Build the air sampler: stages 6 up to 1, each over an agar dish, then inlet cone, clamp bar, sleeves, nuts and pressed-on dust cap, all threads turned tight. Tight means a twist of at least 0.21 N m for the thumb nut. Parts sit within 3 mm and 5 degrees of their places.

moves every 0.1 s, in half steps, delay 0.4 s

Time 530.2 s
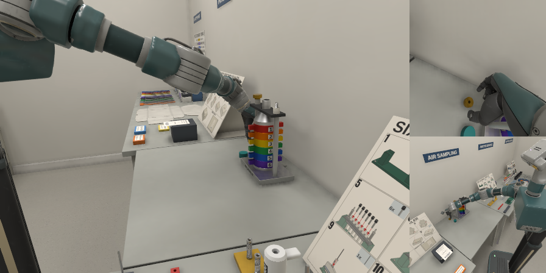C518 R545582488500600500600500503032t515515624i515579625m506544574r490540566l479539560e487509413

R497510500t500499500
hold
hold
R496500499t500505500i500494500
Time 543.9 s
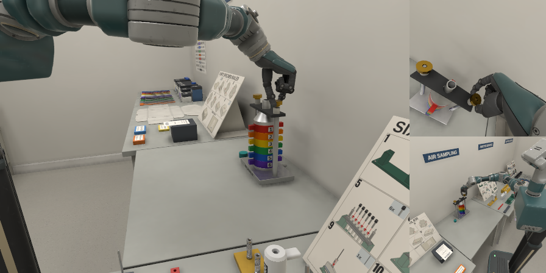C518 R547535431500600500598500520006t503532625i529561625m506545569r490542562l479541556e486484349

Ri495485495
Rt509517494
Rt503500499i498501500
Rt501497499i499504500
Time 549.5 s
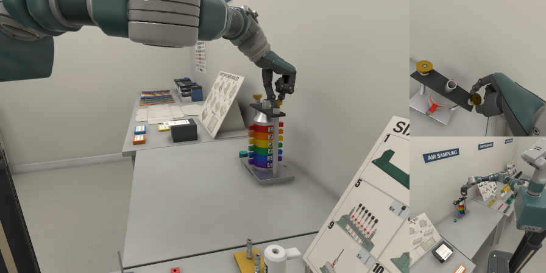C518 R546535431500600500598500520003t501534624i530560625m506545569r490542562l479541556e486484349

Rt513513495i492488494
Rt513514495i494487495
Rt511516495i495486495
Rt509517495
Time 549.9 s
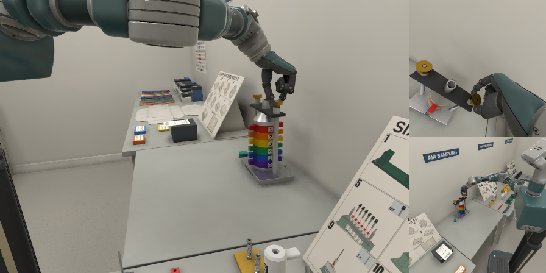C518 R547535431500600500598500520008t506530625i526562625m506545569r490542562l479541556e486484349

Rt504500499i497501500
Rt502497499i498503500
Rt502495499i499505500
Rt498496500i501503500
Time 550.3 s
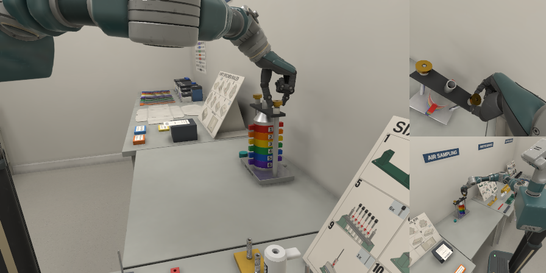C518 R547535431500600500598500520012t515528624i517566625m506545569r490542562l479541556e486484349

Rt491499500i508501500
Rt484503500i514497500
Rt483508500i516493500
Rt489509500i510492499
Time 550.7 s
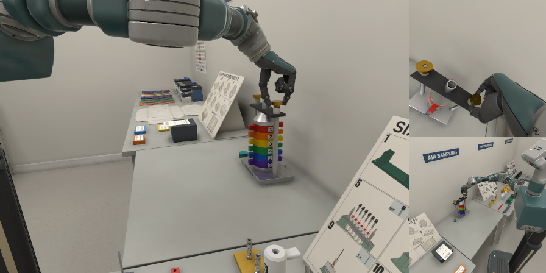C518 R546535431500600500598500520018t518524624i515570625m506545569r490542562l479541556e486484349

Rt499511500i501489499
Rt508514499i494486497
Rt511515498i492485496
Rt513510499i493489496
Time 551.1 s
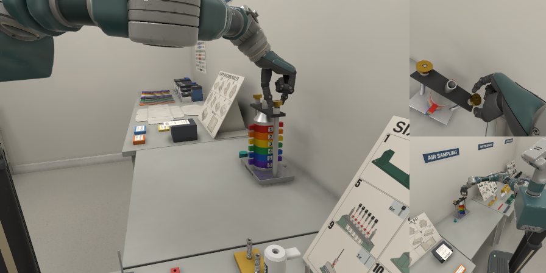C518 R546535431500600500598500520013t501527624i530566625m506545569r490542562l479541556e486484349

Rt513510498
Rt513510497i493489495
Rt513511497i492488495
Rt514512496i492488495
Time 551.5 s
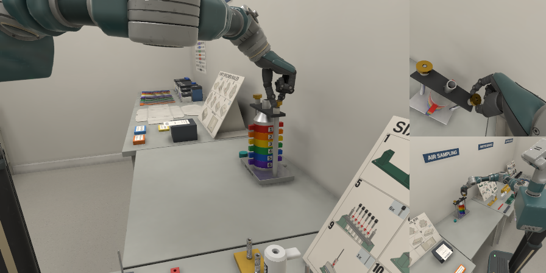C518 R546535431500600500598500520004t502533624i530560625m506545569r490542562l479541556e486484349

Rt514513496i492487495
Rt514515495i494486495
Ri496485495
Rt510517494
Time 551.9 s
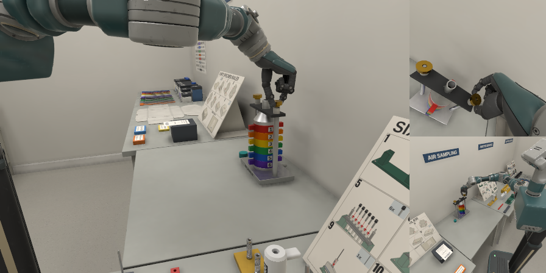C518 R547535431500600500598500520009t505530624i525563625m506545569r490542562l479541556e486484349

Rt504499499i498501500
Rt502496500i499504500
Rt499496500
Rt493497500i505502500
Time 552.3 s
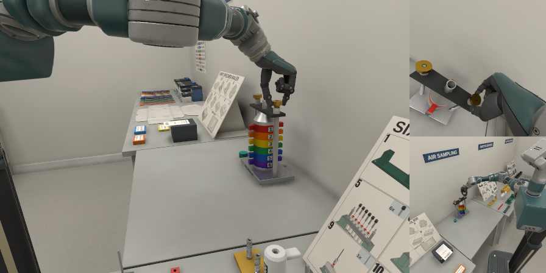C518 R547535430500600500598500520013t515527625i516566625m506545569r490542562l479541556e486484349

Rt486501500i512499500
Rt482506500i516495500
Rt486509499i513492499
Rt496510500i505490499
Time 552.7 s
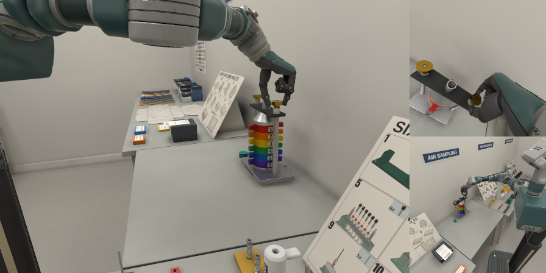C518 R546535431500600500598500520018t518524624i515570625m506545569r490542562l479541556e486484349

Rt505513499i496487497
Rt511515498i492485496
Rt513510499i493489496
hold
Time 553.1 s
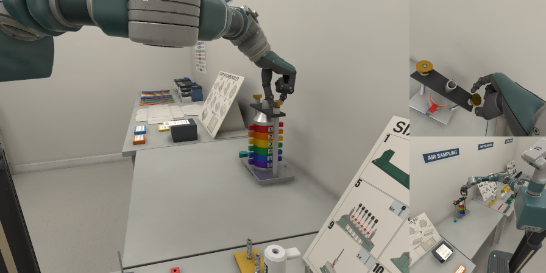C518 R546535431500600500598500520010t499530624i532564625m506545569r490542562l479541556e486484349

Rt513509498i493489496
Rt513510497i492489495
Rt514511496i492489495
Rt514513496i493488495
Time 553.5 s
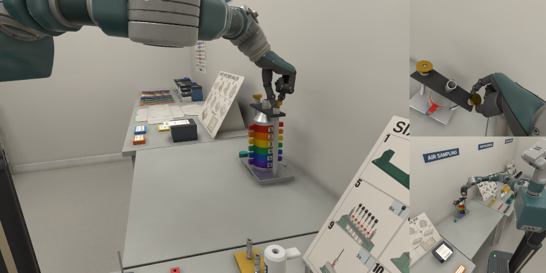C518 R546535431500600500598500520004t502533624i529560625m506545569r490542562l479541556e486484349

Rt513515495i494487495
Rt511516495i495485495
Rt509517494
Rt504500499i498500500
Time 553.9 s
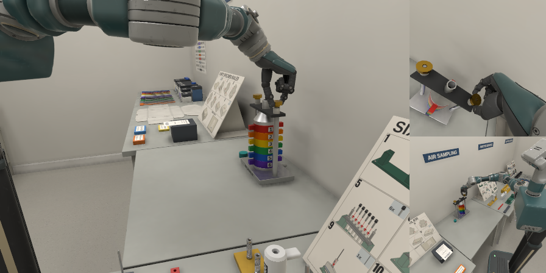C518 R547535431500600500598500520010t508529625i523564625m506545569r490542562l479541556e486484349

Rt502497499i499503500
Rt501496500i499504500
Rt497497500i502503500
Rt489499500i509500500
